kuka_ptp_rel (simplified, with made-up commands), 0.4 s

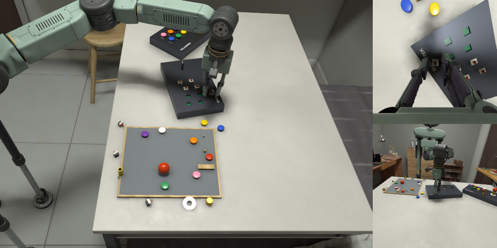R joints -35 103 92 61 78 94 85, 871 47 61, 0 0 -100, -94 35 0, 26. Torso joints 575. Camera 649 -707 789, 13 64 -76, 99 -11 7

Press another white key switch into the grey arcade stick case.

PTP_REL {A1 -0.05, A2 -0.22, A3 0.12, A4 0.04, A5 0.16, A6 -0.21, A7 0.29}
GRIP(6.5)
